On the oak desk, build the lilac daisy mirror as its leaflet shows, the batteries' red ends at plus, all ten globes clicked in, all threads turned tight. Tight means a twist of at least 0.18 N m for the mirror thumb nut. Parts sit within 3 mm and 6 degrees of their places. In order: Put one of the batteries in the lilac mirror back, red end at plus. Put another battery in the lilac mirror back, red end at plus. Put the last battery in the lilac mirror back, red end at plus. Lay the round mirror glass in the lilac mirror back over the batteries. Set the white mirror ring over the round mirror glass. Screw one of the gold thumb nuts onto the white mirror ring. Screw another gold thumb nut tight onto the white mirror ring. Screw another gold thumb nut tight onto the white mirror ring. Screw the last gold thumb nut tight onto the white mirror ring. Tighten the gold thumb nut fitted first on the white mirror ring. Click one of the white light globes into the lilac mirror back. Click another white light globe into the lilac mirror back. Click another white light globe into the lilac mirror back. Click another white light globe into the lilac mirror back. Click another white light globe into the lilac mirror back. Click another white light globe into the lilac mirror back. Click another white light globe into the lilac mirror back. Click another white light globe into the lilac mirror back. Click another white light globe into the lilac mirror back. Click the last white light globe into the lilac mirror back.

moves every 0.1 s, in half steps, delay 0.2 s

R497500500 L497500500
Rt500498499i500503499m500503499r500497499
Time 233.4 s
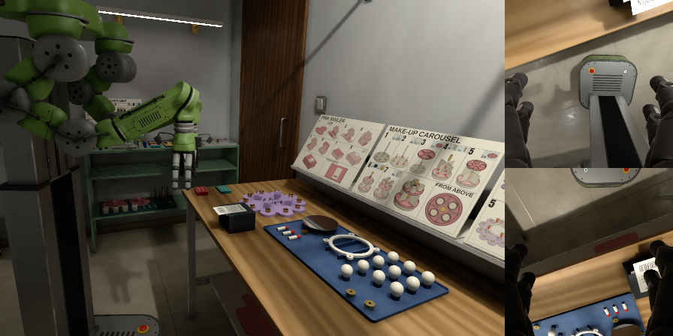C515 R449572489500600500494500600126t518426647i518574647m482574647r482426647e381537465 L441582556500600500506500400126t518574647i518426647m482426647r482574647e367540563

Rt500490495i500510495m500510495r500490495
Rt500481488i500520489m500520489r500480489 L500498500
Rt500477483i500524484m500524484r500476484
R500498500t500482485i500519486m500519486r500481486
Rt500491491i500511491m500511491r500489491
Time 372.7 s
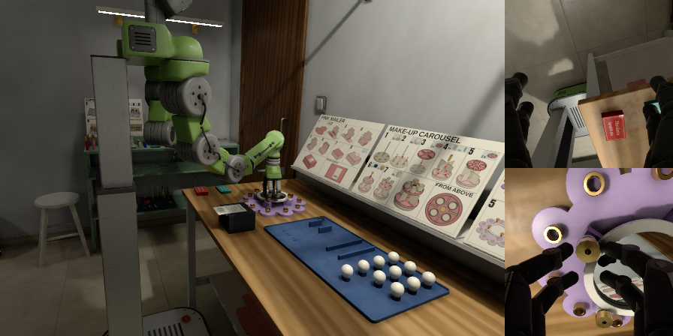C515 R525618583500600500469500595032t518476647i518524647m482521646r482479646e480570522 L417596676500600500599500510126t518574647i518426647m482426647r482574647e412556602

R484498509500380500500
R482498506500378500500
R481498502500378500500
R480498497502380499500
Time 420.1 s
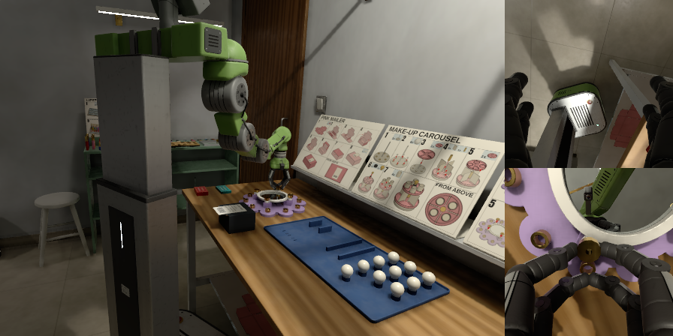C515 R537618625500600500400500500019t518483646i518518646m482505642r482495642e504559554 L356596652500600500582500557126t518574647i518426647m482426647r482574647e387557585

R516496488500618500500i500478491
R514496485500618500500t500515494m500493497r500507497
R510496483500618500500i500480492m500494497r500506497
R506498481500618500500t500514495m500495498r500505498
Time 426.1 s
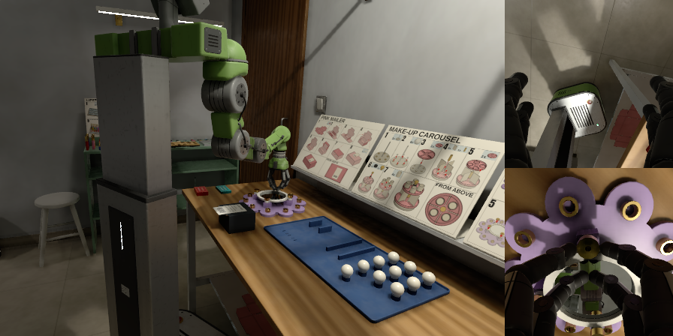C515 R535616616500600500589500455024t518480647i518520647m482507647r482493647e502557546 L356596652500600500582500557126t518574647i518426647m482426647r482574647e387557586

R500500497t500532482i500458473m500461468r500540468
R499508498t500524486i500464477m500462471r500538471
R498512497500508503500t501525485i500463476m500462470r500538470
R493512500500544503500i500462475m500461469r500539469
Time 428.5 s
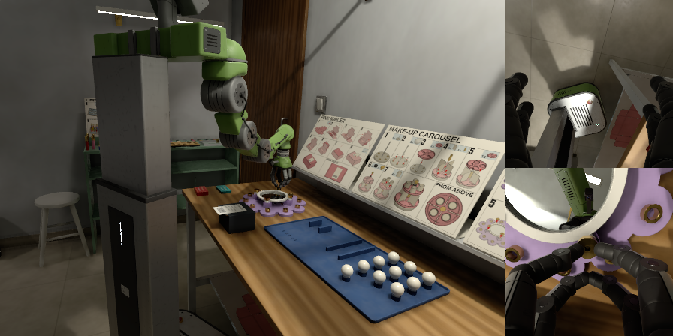C515 R540616623499600499436500577010t518488644i518513645m482504645r482495645e507559555 L356596652500600500582500557126t518574647i518426647m482426647r482574647e387557586

hold
hold
R504512492500542500500
R508512487500574500500
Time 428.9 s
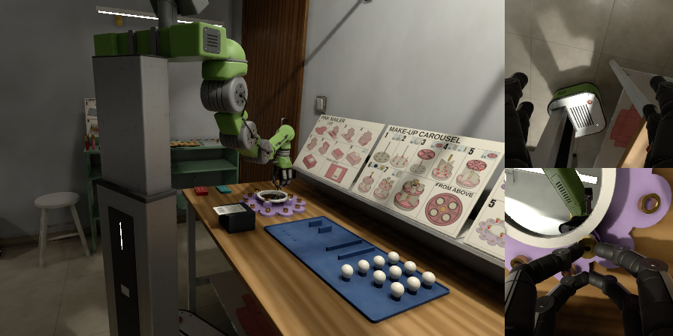C515 R541616623500600500443500582010t518488644i518513645m482504645r482495645e507560554 L356596652500600500582500557126t518574647i518426647m482426647r482574647e388557586

R506512488502566499500
R504512492500536497500
R502512493499516498500
hold
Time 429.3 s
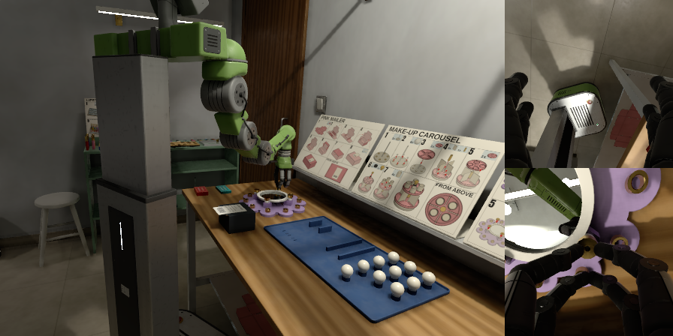C515 R541616621499600500476500597010t518488644i518513645m482504645r482495645e507561553 L356596652500600500582500557126t518574647i518426647m482426647r482574647e388557586

hold
hold
R503512490500542497500
R502512483500576497500
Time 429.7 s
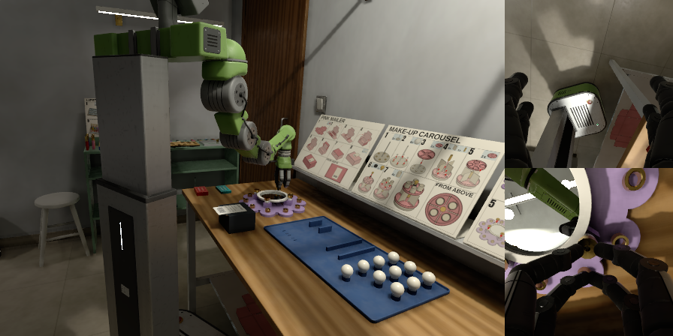C515 R541616621499600500480500598010t517488644i518513645m482504645r482495645e507561553 L356596652500600500582500557126t518574647i518426647m482426647r482574647e388557586

R502512486500566500500
R502512489500538500500
hold
hold
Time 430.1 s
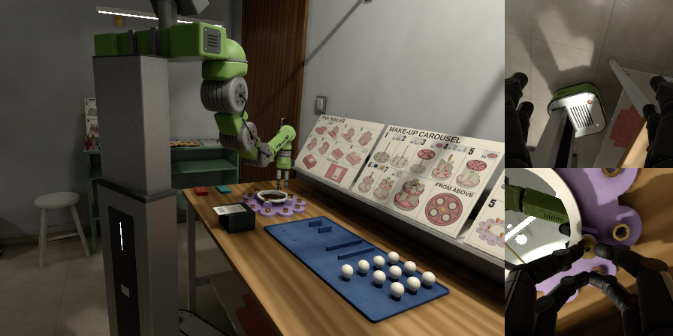C515 R541616620499600500515500599010t517487644i518513645m482504645r482495645e507563552 L356596652500600500582500557126t518574647i518426647m482426647r482574647e388557586

hold
R501512492499528498500
R500512487499550498500
R499512488499544498500
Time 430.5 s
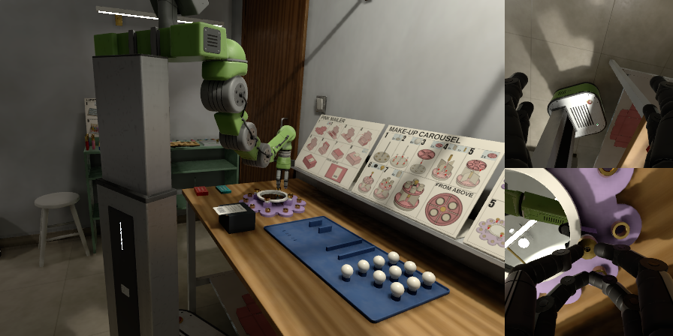C515 R541616619499600501520500598010t517488644i518513645m482504645r482495645e507563552 L356596652500600500582500557126t518574647i518426647m482426647r482574647e388557586

R501512492499526498500
hold
R502512493
hold
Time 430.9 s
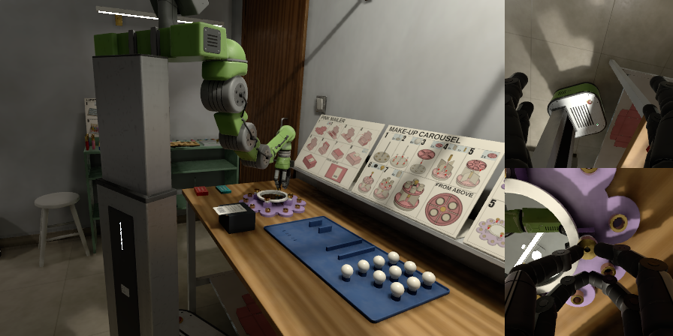C515 R541616619499600501542500591010t516487644i518513645m482504645r482495645e506564551 L356596652500600500582500557126t518574647i518426647m482426647r482574647e388557586

hold
Rt502524486i500464477m500465472r500536473
R502512493499504498500t502511494i500480490m500483488r500517488
R502510493499502498500t501496501i500501500m500509500r500492500
R502504493499500498500t501490502i500510502m500519502r500482502
R502494493499488498500t501488503i500512503
R501482492499470498500t502487503i500513502
R502478489499440498500t502494501i500504500
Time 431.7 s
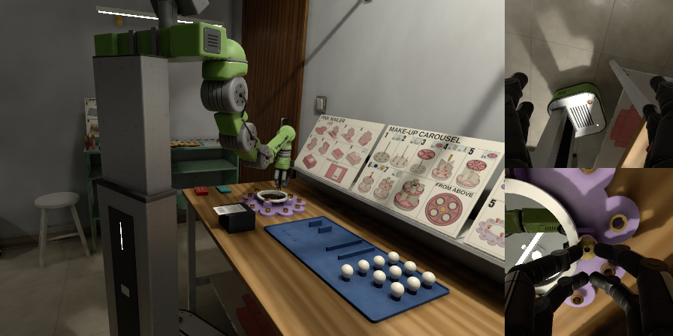C515 R541616619500600501541500591012t517486644i518514645m482511645r482489645e506564551 L356596652500600500582500557126t518574647i518426647m482426647r482574647e388557586

R500482483500416500500t501500500r500498500
R502490479500402500500t500502500i500498500
R503494478500398500500t500502500
R503496478500396500500
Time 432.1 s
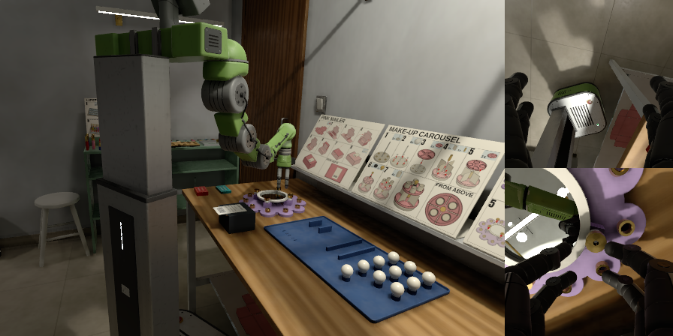C515 R542613617500600500504500600034t519474647i518525646m482523647r482477647e506564549 L356596652500600500582500557126t518574647i518426647m482426647r482574647e388557586

R504496475498396501500
R504496475499398498500
R504498475499398498500
R502498473500398500500
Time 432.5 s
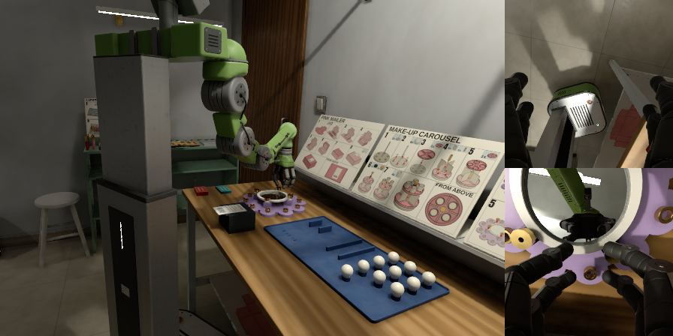C515 R542612612500600500436500577031t519476647i518523647m482523647r482477647e505565546 L356596652500600500582500557126t518574647i518426647m482426647r482574647e387557586

R504498472500396500500
R504498472500396500500
R505500474500398500500
R505500474500398500500
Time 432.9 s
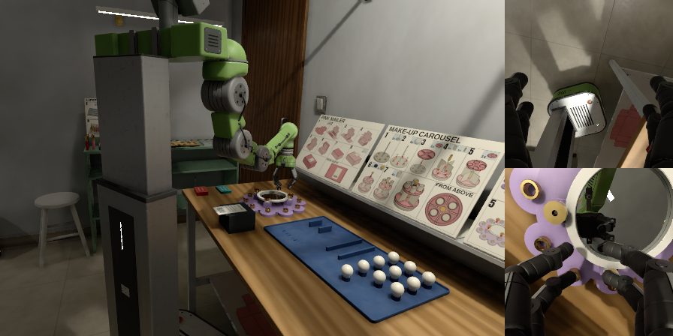C515 R543611607500600500401500515031t519476647i518523647m482523647r482477647e504565542 L356596652500600500582500557126t518574647i518426647m482426647r482574647e387557586

R505498474499398498500
R502498473499396498500
R502500473500398500500
R504502472500398500500
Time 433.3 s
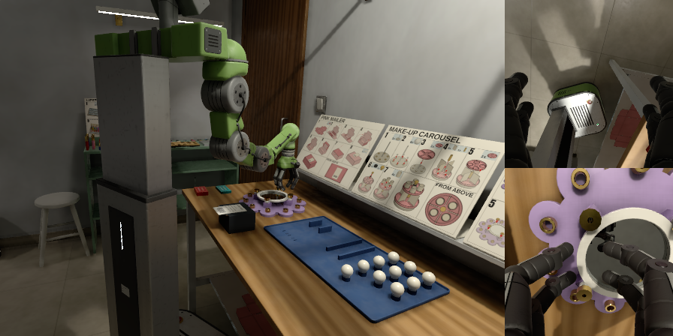C515 R544611602500600500417500445031t519476647i518523647m482523647r482477647e503564538 L356596652500600500582500557126t518574647i518426647m482426647r482574647e387557586

R504500472500398500500
R504500472500396500500
R504500472500396500500
R504502472500398500500
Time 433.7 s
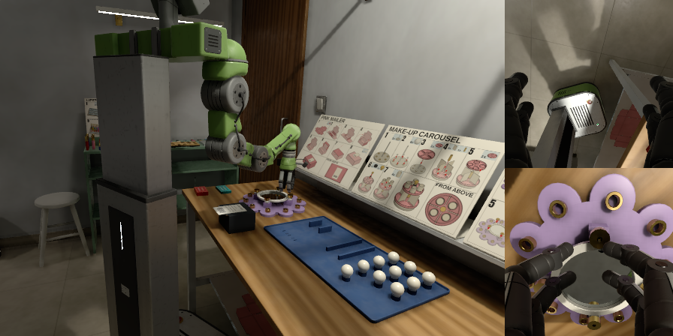C515 R544611597500600500475500403031t519476647i518523647m482523647r482477647e502563534 L356596652500600500582500557126t518574647i518426647m482426647r482574647e387557586

R502502473500400500500
R502506476500410500500
R503508480500424500500
R502506486500452500500
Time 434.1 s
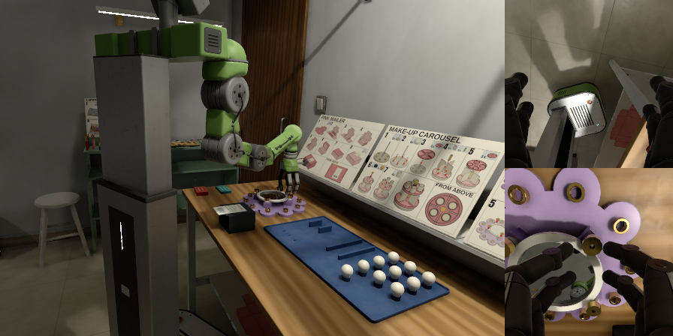C515 R545612592500600500545500411031t519476647i518523647m482523647r482477647e501561530 L356596652500600500582500557126t518574647i518426647m482426647r482574647e387557586

R503502490499476498500
hold
R500498497500498500500
hold
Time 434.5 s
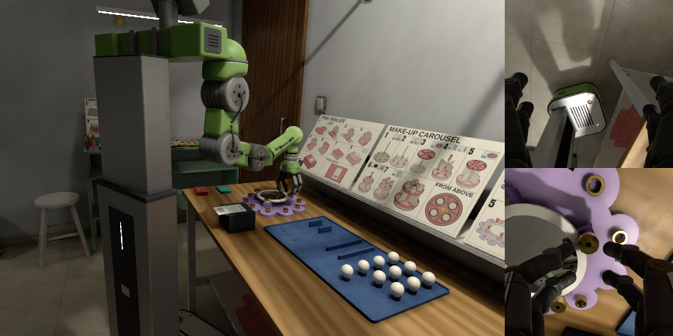C515 R546613589500600500575500434031t519476647i518523647m482523647r482477647e500560528 L356596652500600500582500557126t518574647i518426647m482426647r482574647e387557586

hold
R500510497500494500500
R500520497500488500500
R500518497500490500500
R500508497t500503500i500497500m500497500r500503500
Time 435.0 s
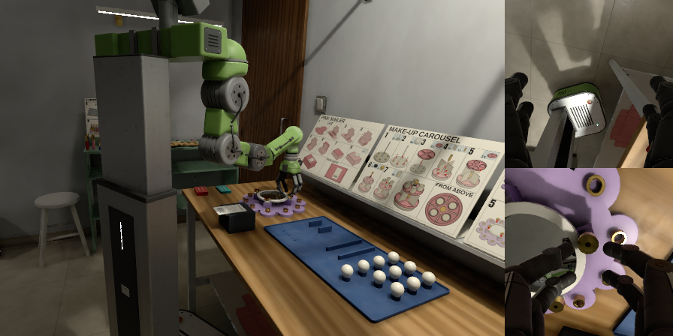C515 R546614589500600500577500436031t519476647i518523647m482523647r482477647e500560528 L356596652500600500582500557126t518574647i518426647m482426647r482574647e387557586

R500502497500498500500t500505500i500495500m500495500r500505500
Rt500505500i500495500m500495500r500505500
Rt500505500i500495500m500495500r500505500
Rt500501500i500499500m500495500r500505500
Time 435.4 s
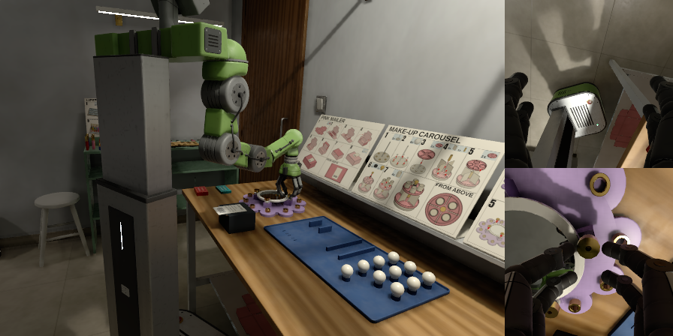C515 R546616589500600500580500440026t519479647i518521647m482521647r482479647e500561528 L356596652500600500582500557126t518574647i518426647m482426647r482574647e387557586

Rm500495500r500505500
Rm500495500r500505500
Rm500495500r500505500
Rm500495500r500505500
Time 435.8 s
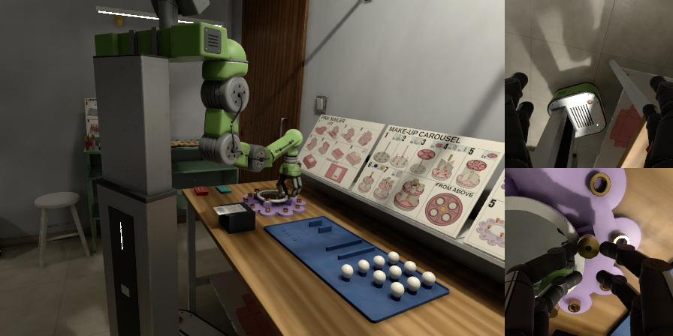C515 R546616589500600500580500440023t519481647i518520647m482515647r482485647e500561528 L356596652500600500582500557126t518574647i518426647m482426647r482574647e387557586

Rm500494500r500506500
Rm500494500r500506500
Rt500502499i500498499m500497499r500503499
Rt500514495i500480493m500483491r500517491
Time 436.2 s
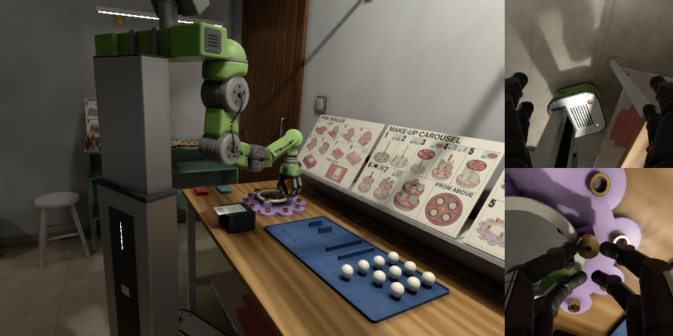C515 R546616589500600500580500440023t519481647i518520647m482509647r482491647e500561528 L356596652500600500582500557126t518574647i518426647m482426647r482574647e387557586

Rt500526488i500464481m500468478r500532478
Rt500534480i500455469m500459466r500541466
R499508496t500526485i500463476m500463471r500537471
R496512498501508502500t500525485i500463475m500463471r500537471
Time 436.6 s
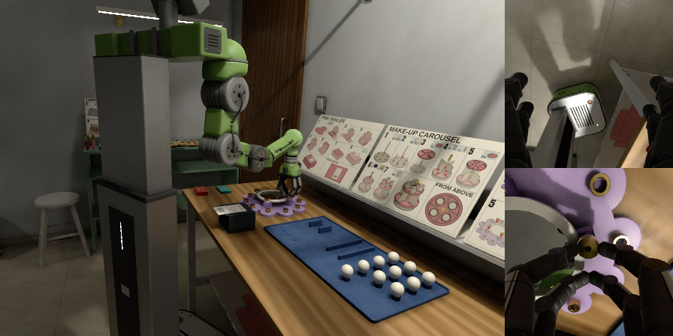C515 R546616589500600500580500440010t519487645i518513645m482505645r482495645e500561528 L356596652500600500582500557126t518574647i518426647m482426647r482574647e387557586

R492514503501548502500t500526484i500462474m500462470r500538470
R489512508500594503500i500461473m500461469r500539469
R490512513500618503500
R492512516500624503500
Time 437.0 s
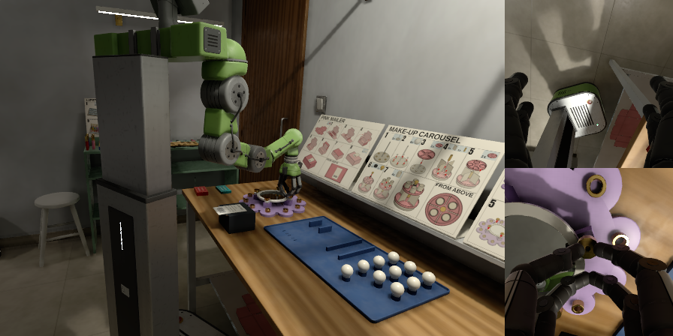C515 R546616590501600501572500430008t518488644i518513645m482505645r482495645e500562528 L356596652500600500582500557126t518574647i518426647m482426647r482574647e388557586

R496512518500624503500
R502512519500624503500
R506512518500624503500
R509512516502624503500
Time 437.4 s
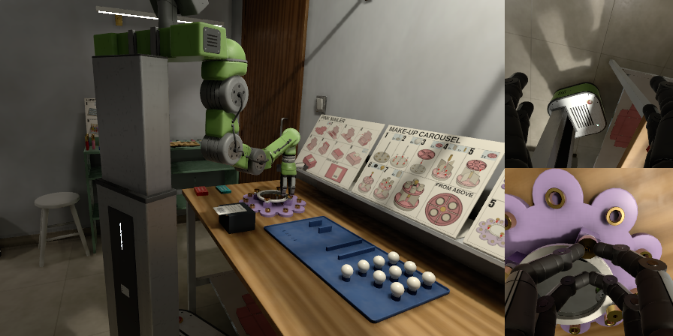C515 R544616593501600500495500400009t518488644i518513645m482504645r482495645e500565530 L356596652500600500582500557126t518574647i518426647m482426647r482574647e387557586

R512512513502624503500
R516512511501624502500
R519512506501624502500
R520512503503624500500
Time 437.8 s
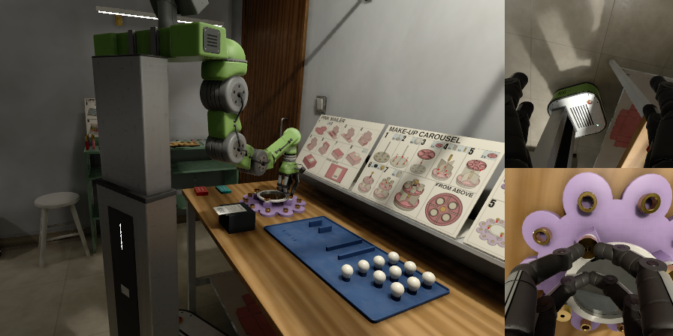C515 R546616596501600500420500440009t518488644i518513645m482504645r482495645e503566534 L356596652500600500582500557126t518574647i518426647m482426647r482574647e387557586

R519512498503618500500
R518512494502606499500
R514512495500574500500
R508512497500538500500
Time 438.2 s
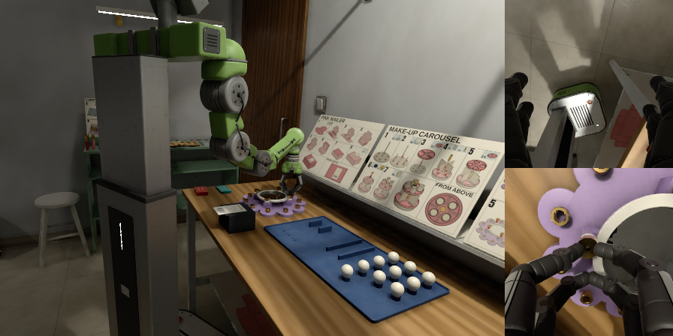C515 R549616597500600500402500522009t518488644i518513645m482504645r482495645e505568536 L356596652500600500582500557126t518574647i518426647m482426647r482574647e387557586

R505512496502514499500
R503512498
hold
hold
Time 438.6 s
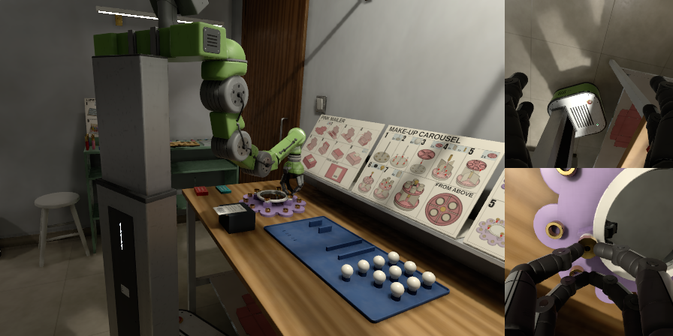C515 R550616597500600499416500554009t518488645i518513645m482504645r482495645e506568536 L356596652500600500582500557126t518574647i518426647m482426647r482574647e387557586

R506512495500524500500
R508512494500546500500
R508512494502540499500
R506512495502522499500
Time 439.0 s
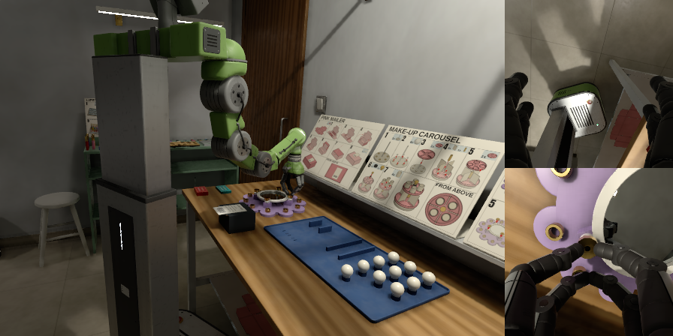C515 R551616596500600499422500563009t518488645i518513645m482504645r482495645e506569536 L356596652500600500582500557126t518574647i518426647m482426647r482574647e387557586

hold
hold
R505512494502526499500
R507512492502546499500
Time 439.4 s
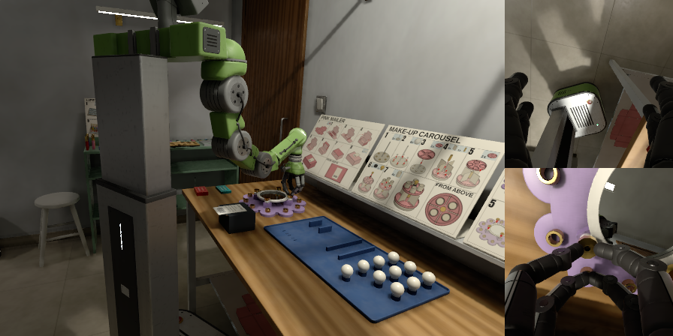C515 R551616596500600500432500573010t518488645i518513645m482504645r482495645e507569536 L356596652500600500582500557126t518574647i518426647m482426647r482574647e388557586

R507512492500540500500
R506512495500524500500
hold
hold
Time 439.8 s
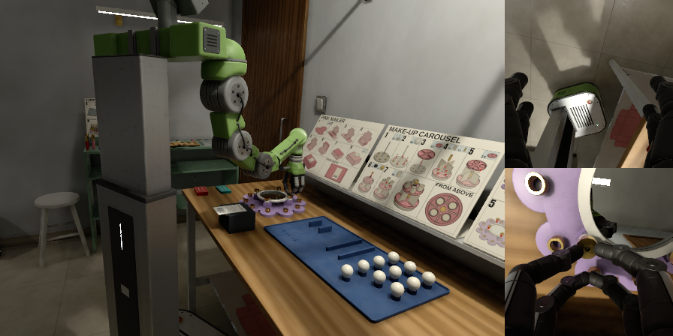C515 R552616595499600500449500586010t516487645i518513645m482504645r482495645e507570536 L356596652500600500582500557126t518574647i518426647m482426647r482574647e388557586

hold
Rt502525485i500463476m500465473r500535473
R504512495500502497500t502512494i500480490m500484489r500516489
R504510495500500497500t501496501i500501500m500509500r500491500
R504504495499500498500t501496502i500504502m500512502r500488502
R504488495499500498500t501490503i500510503m500516503r500484503
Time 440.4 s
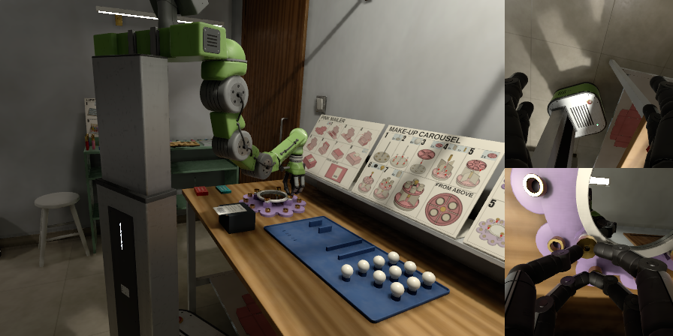C515 R552616595499600500451499587010t516487644i518513645m482505644r482495644e507570536 L356596652500600500582500557126t518574647i518426647m482426647r482574647e388557586

R504470489499498498500t502488502i500511502
R517460462502492499500t502493501i500508501
R533462430500486500500t501499500i500502500
R543474407500484500500t500502500i500499500
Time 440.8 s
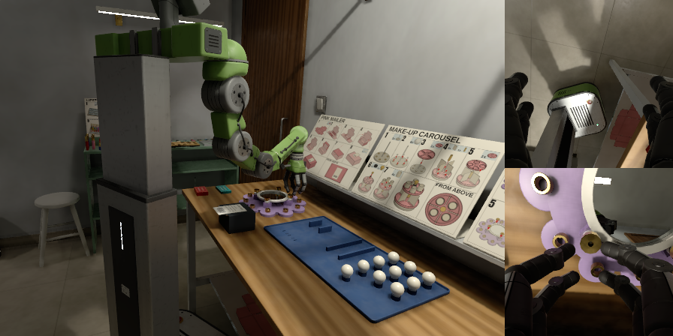C515 R553612594500600500449500586030t518477647i518522647m482520647r482480647e507569535 L357596653500600500582500557126t518574647i518426647m482426647r482574647e388557586

R548486401500484500500
R551496399498484501500
R553500397498484501500
R553502397498484501500
